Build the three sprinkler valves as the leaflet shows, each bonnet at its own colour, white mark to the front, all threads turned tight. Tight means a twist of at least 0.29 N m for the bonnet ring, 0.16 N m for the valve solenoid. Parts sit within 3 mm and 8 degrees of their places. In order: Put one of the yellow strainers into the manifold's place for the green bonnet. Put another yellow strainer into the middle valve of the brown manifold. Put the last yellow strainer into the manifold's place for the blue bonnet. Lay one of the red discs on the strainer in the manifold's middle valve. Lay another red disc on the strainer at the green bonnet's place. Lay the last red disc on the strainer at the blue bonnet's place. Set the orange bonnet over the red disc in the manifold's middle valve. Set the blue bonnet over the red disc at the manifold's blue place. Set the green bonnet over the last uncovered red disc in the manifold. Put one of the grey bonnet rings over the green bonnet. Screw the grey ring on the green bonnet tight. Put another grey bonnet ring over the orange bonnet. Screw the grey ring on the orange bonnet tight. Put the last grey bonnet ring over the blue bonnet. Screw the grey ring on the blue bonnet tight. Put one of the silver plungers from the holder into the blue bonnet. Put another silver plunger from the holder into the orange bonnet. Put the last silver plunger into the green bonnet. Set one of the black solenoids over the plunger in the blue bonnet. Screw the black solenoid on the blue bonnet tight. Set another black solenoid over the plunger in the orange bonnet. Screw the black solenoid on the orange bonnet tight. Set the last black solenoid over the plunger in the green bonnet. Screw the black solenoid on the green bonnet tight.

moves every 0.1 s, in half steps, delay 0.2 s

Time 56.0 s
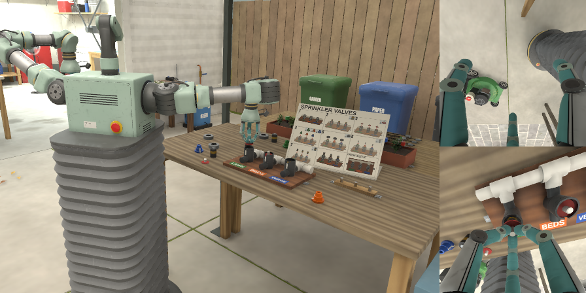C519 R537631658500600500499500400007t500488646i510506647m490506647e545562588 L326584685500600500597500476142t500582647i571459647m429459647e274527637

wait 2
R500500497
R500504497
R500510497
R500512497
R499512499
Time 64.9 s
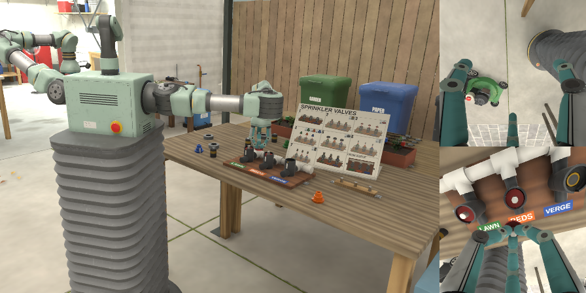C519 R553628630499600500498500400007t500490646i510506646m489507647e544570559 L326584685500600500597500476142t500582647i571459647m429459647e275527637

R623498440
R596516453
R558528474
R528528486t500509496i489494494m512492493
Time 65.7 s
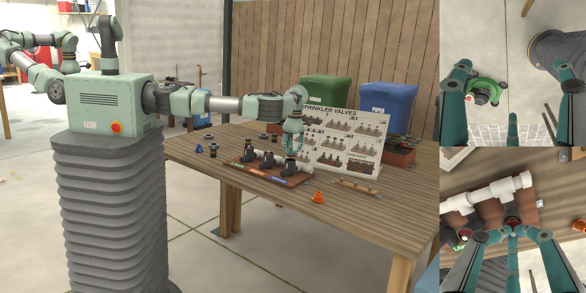C519 R579631618500600500499500400007t500489646i510506646m489506647e543571557 L326584685500600500597500476142t500582647i571459647m429459647e275527637

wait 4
R496496499
hold
R496496499
hold
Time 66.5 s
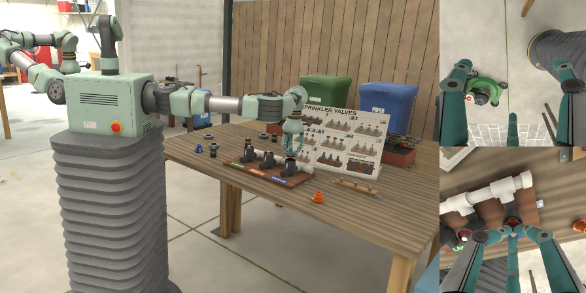C519 R579631618500600500499500400007t500489646i510506646m489507647e543571557 L326584685500600500597500476142t500582647i571459647m429459647e275527637

hold
R497498500500500503500
R499502501499500504500
R499504501499500504500
R500508500
R499510499
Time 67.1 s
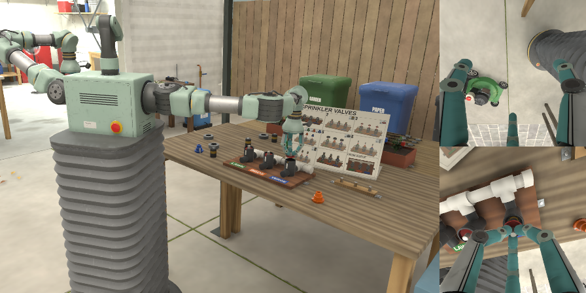C519 R578632618498600499499499400007t500489646i510506646m489507647e544571558 L326584685500600500597500476142t500582647i571459647m429459647e275527637

R499512499
R499512499
R499512499
R497512497
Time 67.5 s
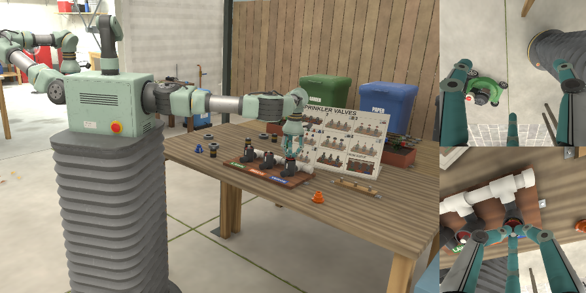C519 R579634618498600499499499400007t500489646i510506646m489507647e544571558 L326584685500600500597500476142t500582647i571459647m429459647e275527637

R497510497
R499510499
R499510499
R499512499
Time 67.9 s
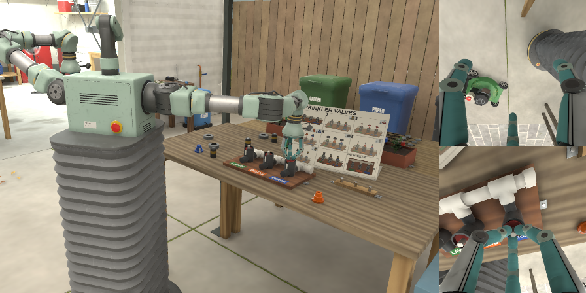C519 R579637618498600499499499400007t500489646i510506646m489507646e544571558 L326584685500600500597500476142t500582647i571459647m429459647e275527637

R497512500
R497510500
R499496499i490495495m511492493
Rt500508497i489494494m512491493
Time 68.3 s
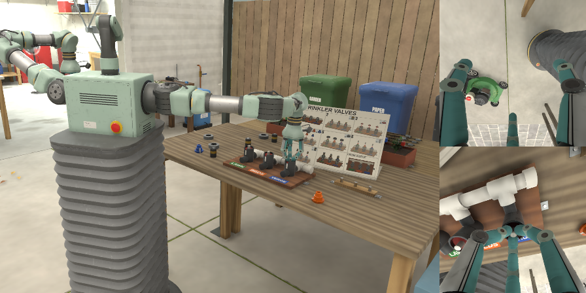C519 R579638618498600499499499400007t500490646i511506646m490507646e544571559 L326584685500600500597500476142t500582647i571459647m429459647e275527637

hold
hold
hold
hold
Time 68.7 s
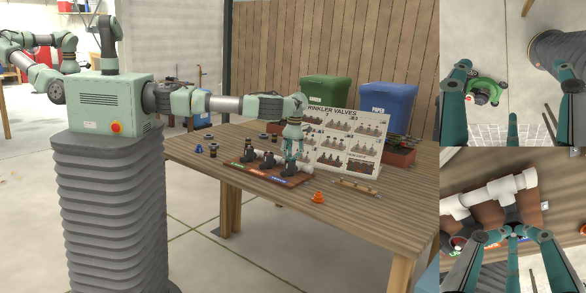C519 R579638618498600499499499400007t500490646i511506646m489506646e544571559 L326584685500600500597500476142t500582647i571459647m429459647e275527637

R497498497t500506497i492496496m509494495
Rt500502499i498499499m503498499
Rt500499500i501500500m499500500
Rt500498500i502501500m498501500
Rt500497500i503502500m497502500
Rt500497500m497502500
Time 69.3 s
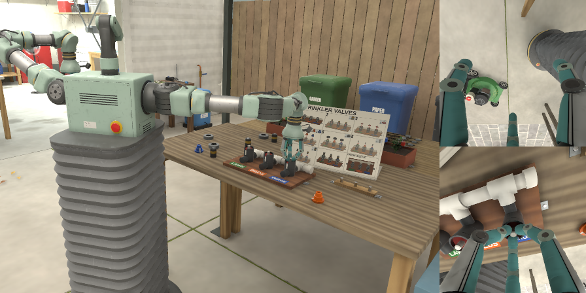C519 R579638618498600499499499400010t500488647i512507646m488507647e544571559 L326584685500600500597500476142t500582647i571459647m429459647e275527637

Rt500497500
Rt500497500m497502500
R499494499t500492500i504502500m494503500
R497480500501504499500t500482500i513508500m485508500
R497466497501514496500t500476500i518511500m479512500
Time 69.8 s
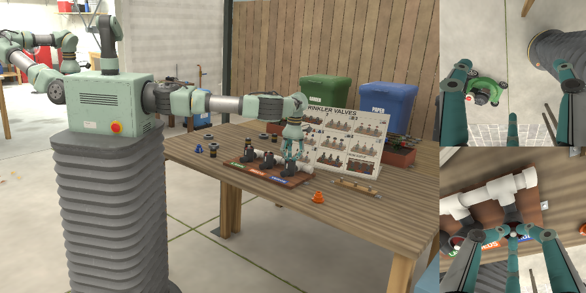C519 R579638618498600499499499400015t500485646i514508646m486509646e544571559 L326584685500600500597500476142t500582647i571459647m429459647e275527637

R499454493501542496500t500475500i512507501m485508501
R503452483500570497500t500493500m495503500
R507460468500594500500t500502501
R512470452500604500500t500507501m503498500
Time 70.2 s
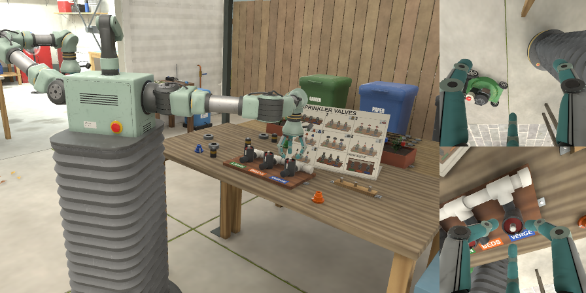C519 R579632617500600500480500402057t500460646i529517647m468518646e543571556 L326584685500600500597500476142t500582647i571459647m429459647e275527637

R519484434500608500500
R523494421500608500500e483516455
R523502415500608500500e483522455
R525508414500608500500e483524457
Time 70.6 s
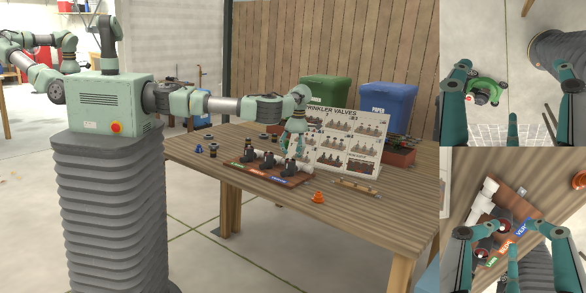C519 R582629608500600500427500431050t500467647i529517647m471517646e541572550 L326584685500600500597500476142t500582647i571459647m429459647e275527637

R523512415499608501500e482520459
R523514415499608501500e482520462
R523516415499610501500e480520463
R523514415499610499500e482524467
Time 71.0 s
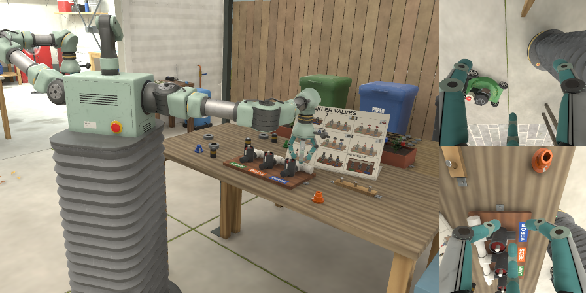C519 R586631594499600501401499487050t500467647i529517647m471516646e538576543 L326584685500600500597500476142t500582647i571459647m429459647e275527637

R525516414499608499500e483524472
R523518415499608499500e483528474
R523522418500608500500e486528480
R522524420500608500500
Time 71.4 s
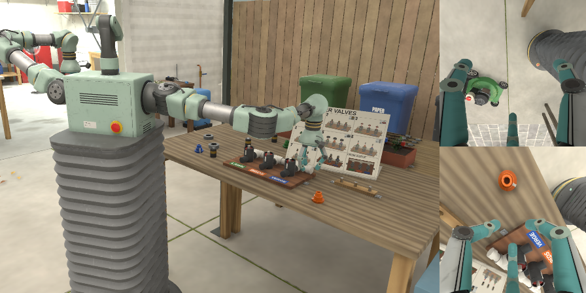C519 R591634580500600500413500548050t500467647i529517647m471516646e535580537 L326584685500600500597500476142t500582647i571459647m429459647e275527637

R519528428499608501500
R517530438499608501500e492514491
R512530452500608500500e496508493
R509530463500608500500
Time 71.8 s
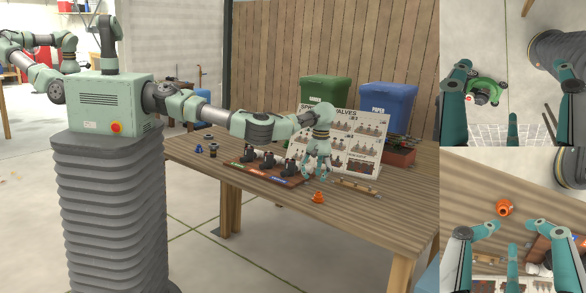C519 R595639568499600500458499591050t500467647i529517647m471516646e533584535 L326584685500600500597500476142t500582647i571459647m429459647e275527637

R503528477499608499500
R501524487499604499500
R500518494500586500500
R499512499500562500500
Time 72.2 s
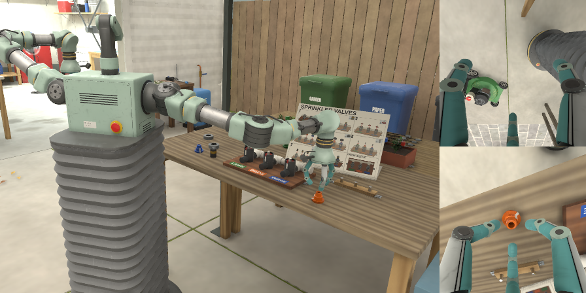C519 R596645563500600500519500598050t500467647i529517647m471516646e532586534 L326584685500600500597500476142t500582647i571459647m429459647e275527637

R499506499500534500500
hold
R496500499500504500500
hold
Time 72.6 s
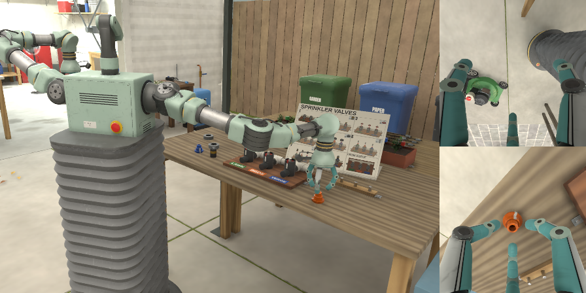C519 R597647563500600500545500589050t500467647i529517647m471516646e532588534 L326584685500600500597500476142t500582647i571459647m429459647e275527637

R497498500
R499496499
hold
R499496499
R499510499
R499530499t500501500i499499500
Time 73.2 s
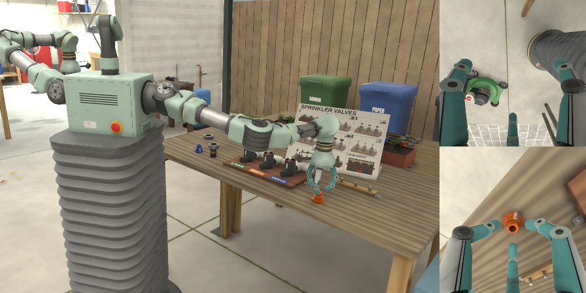C519 R596647563500600500545500589050t500467647i529517647m471516646e532588534 L326584685500600500597500476142t500582647i571459647m429459647e275527637

R500542500i498499500m501499500
R500542500t500506498i493496497m507496498
R501528499t500504500i496498500m503498500
R499514499t500511500i490495500m509495500
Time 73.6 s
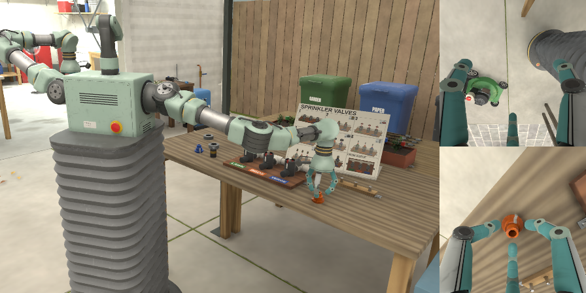C519 R597653563500600500545500589046t500469646i527515646m473515646e532591536 L326584685500600500597500476142t500582647i571459647m429459647e275527637

Rt500510501i492496501m508496501
Rt500505500i496498500m504498500
Rt500505498i493495497m507496497
Rt500510495i486491493m514492493
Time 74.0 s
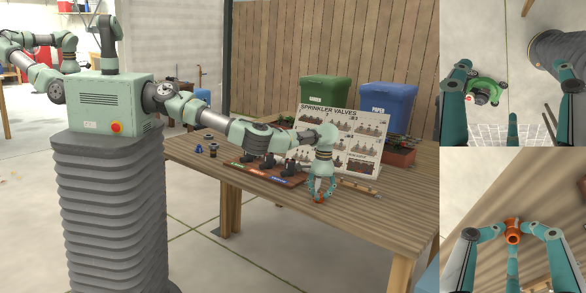C519 R597655563500600500545500589029t500478647i520512647m480512647e532591536 L326584685500600500597500476142t500582647i571459647m429459647e275527637

Rt500514493i482489489m518490490
Ri482490490
R497484500500496500500m516491491
R496466501500492500500i483491491m516491492
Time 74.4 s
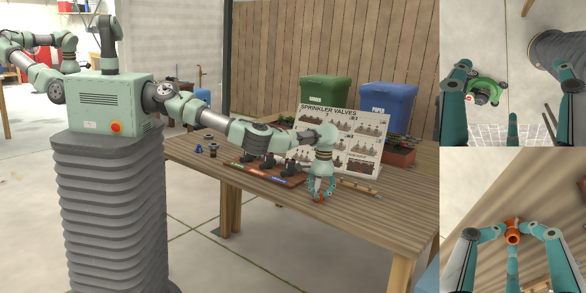C519 R597655563500600500545500589026t500480646i518510646m481510645e532591536 L326584685500600500597500476142t500582647i571459647m429459647e275527637

R489436517500482500500
R479410538501470499500
R463398568501462499500
R448404596500458500500
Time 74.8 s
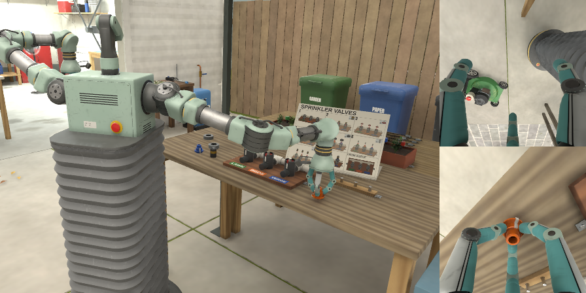C519 R596647565500600500538500593026t500480645i518511646m481510645e532587534 L326584685500600500597500476142t500582647i571459647m429459647e275527637

R437420618500458500500
R431436630499458501500e522478534
R430446634500458500500
R430448634501458501500
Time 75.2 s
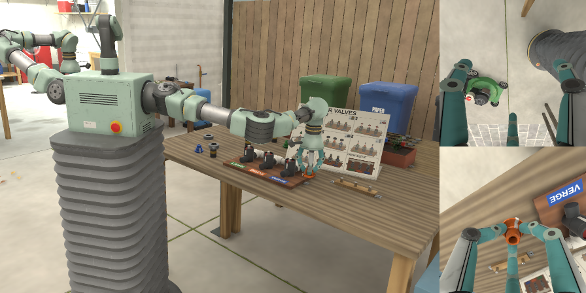C519 R586633583500600500514500599026t500480645i518511646m481510645e535580536 L326584685500600500597500476142t500582647i571459647m429459647e275527637

R430450634501458501500
R428450632501458501500
R428450635500456500500
R428452635500458500500
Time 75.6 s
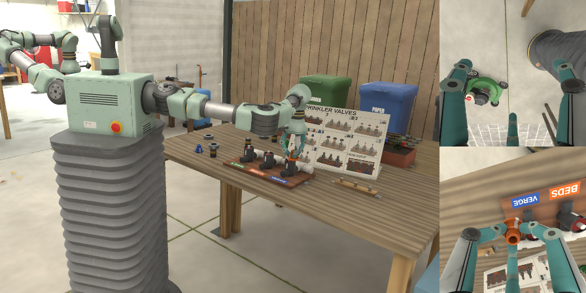C519 R575625606500600500490500599026t500480645i518511646m481510645e540576546 L326584685500600500597500476142t500582647i571459647m429459647e275527637

R428466632500458500500
R433488625501458501500
R446518601501458501500
R463542568501458501500
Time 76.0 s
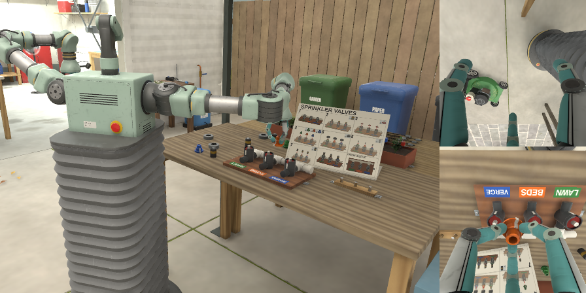C519 R563619628500600499465501594026t500480645i518511646m481510645e544569561 L326584685500600500597500476142t500582647i571459647m429459647e275527637

R479550535501462501500
R490542513503470500500
R497526503503482500500
R499512499
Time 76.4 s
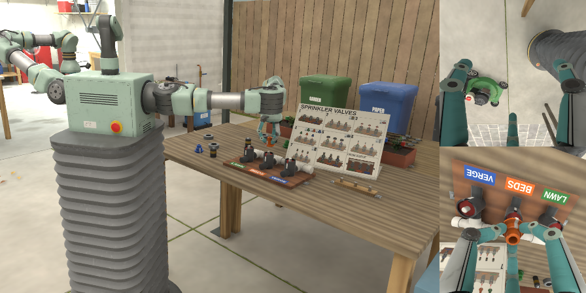C519 R558627638500600500445500584026t500480645i518511646m481510645e545567568 L326584685500600500597500476142t500582647i571459647m429459647e274527637

hold
hold
hold
hold
hold
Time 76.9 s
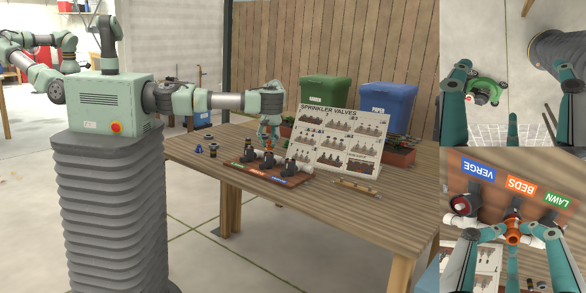C519 R558629638500600500442499582026t500480645i518511646m481510645e545568568 L326584685500600500597500476142t500582647i571459647m429459647e275527637

hold
R499496496
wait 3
R500498497500498500500
R500500497
R500504497500496500500
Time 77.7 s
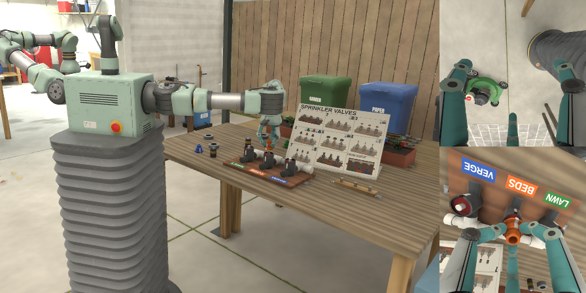C519 R558629638500600500442499582026t500480645i518511646m481510645e545568568 L326584685500600500597500476142t500582647i571459647m429459647e275527637

R499508499
R499510499
R497512497
R497512497
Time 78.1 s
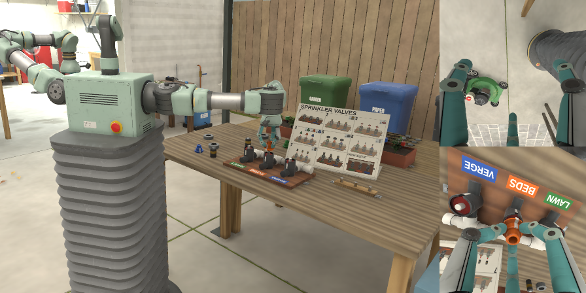C519 R558630638500600500441499581026t500480645i518511646m481510645e545568568 L326584685500600500597500476142t500582647i571459647m429459647e275527637

R497512497
R499512499
R499512499
R499512499
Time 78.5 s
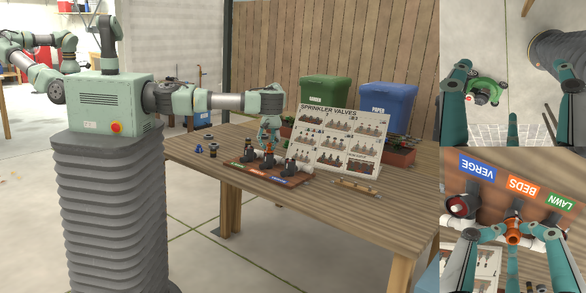C519 R558633637500600500441499581026t500480645i518511646m481510645e545568568 L326584685500600500597500476142t500582647i571459647m429459647e275527637

R499510499
R499510499
R499510499
R499510499
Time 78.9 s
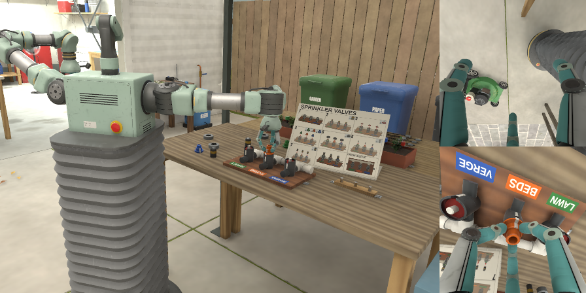C519 R558635637500600500441500581026t500480645i518511646m481510645e545568568 L326584685500600500597500476142t500582647i571459647m429459647e275527637

R497508497t500512495m517492491
R499496499
hold
hold
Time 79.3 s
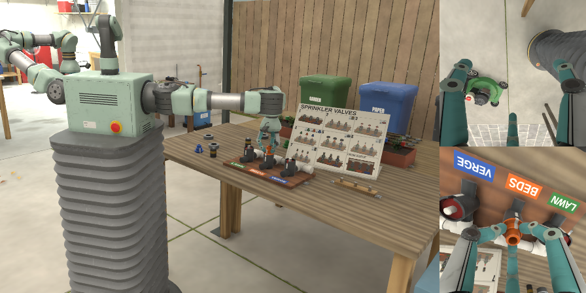C519 R558636638500600501441499581026t500480645i518511645m481510645e545569568 L325584685500600500597500476142t500582647i571459647m429459647e275527637

R500498497
hold
hold
Rt500508496i488493494m512494494
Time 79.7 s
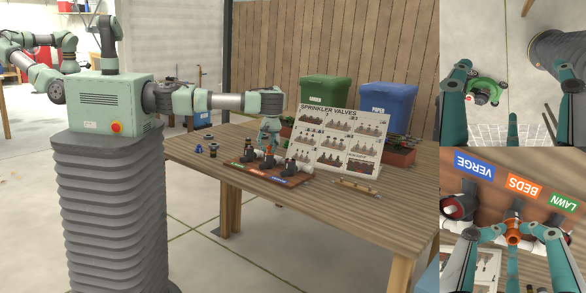C519 R558636638500600500441500581026t500480645i518510645m481510645e545569568 L326584685500600500597500476142t500582647i571459647m429459647e275527637

Rt500502499i496498499m504498499
Rt500499500i501500500m499500500
Rt500498500i502501500m498501500
Rt500497500i503502500m497502500
Rt500497500
hold
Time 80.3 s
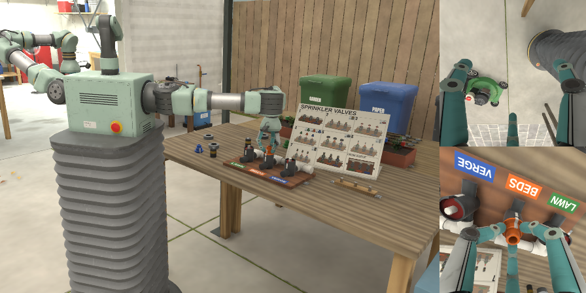C519 R558636638500600500441499581030t500477646i520511646m479511646e545569568 L326584685500600500597500476142t500582647i571459647m429459647e275527637

Rt500497500i502501500m498501500
R499492499t500494501i505503501m495503501
R497474497t500493501i506504501m494504501
R494452500499498499500
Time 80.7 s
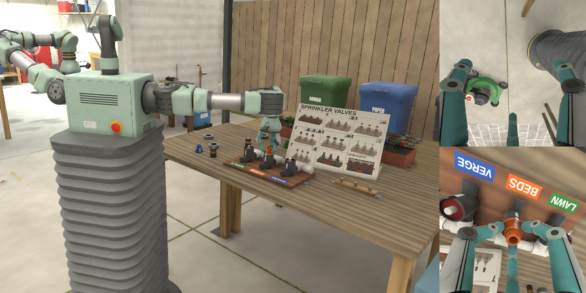C519 R558636637499600500441500581038t500473646i523513646m476513646e545569568 L326584685500600500597500476142t500582647i571459647m429459647e275527637

R486432508499488499500t500497500i503502500
R467426521499478499500
R435442545500468500500
R403468567500464500500
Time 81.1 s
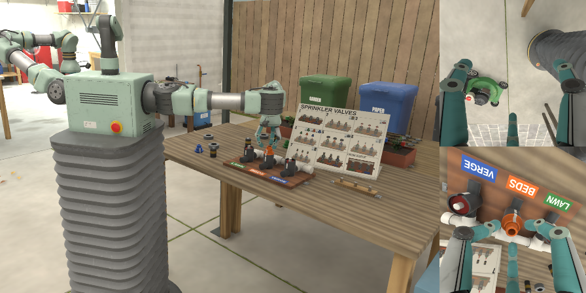C519 R556627639500600500437500577049t500468646i528516647m472516647e546567569 L326584685500600500597500476142t500582647i571459647m429459647e275527637

R381496584500460500500
R372514593500460500500
R368522594500460500500e494484616
R368526594500460500500e486486626
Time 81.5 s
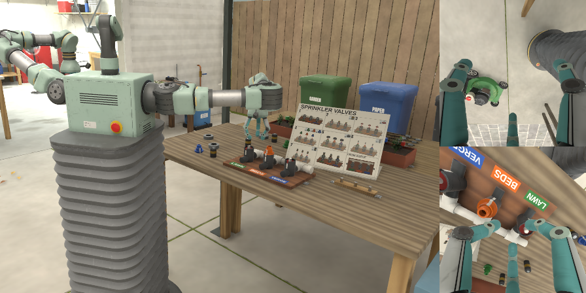C519 R539624651501600500421501562049t500467646i528517647m472516647e546565581 L326584685500600500597500476142t500582647i571459647m429459647e275527637

R366526592500460500500e478486631
R369526593501460501500
R368528591501460501500
R369528593501460501500
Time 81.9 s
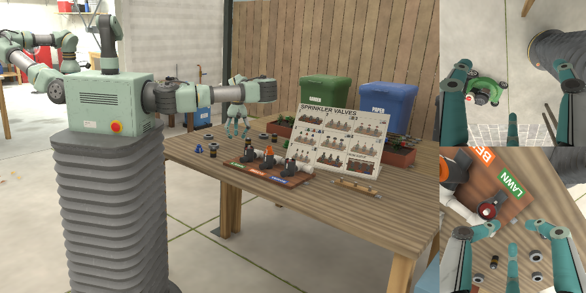C519 R517629667501600499409501542049t500467646i528517647m472516647e543562603 L326584685500600500597500476142t500582647i571459647m429459647e274527637

R368526594501460501500
R369528593501458501500
R376534588500458500500
R386542581501460501500
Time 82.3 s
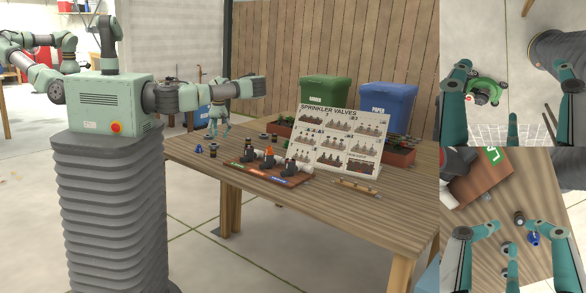C519 R495634683501600499402501520049t500467646i528517647m472516647e533564625 L326584686500600500597500476142t500582647i571459647m429459647e274527637

R410550563501460501500
R436552543501462501500
R467544521501468501500
R487534507501478501500
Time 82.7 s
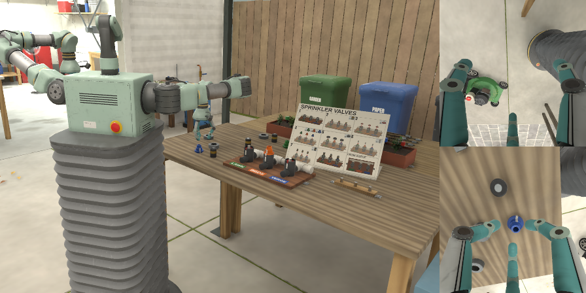C519 R478642695500600499400500496049t500467646i528517647m472516647e521568641 L325584686500600500597500476142t500582647i571459647m429459647e274527637

R500518500
R501510499
R501502499501498499500
hold
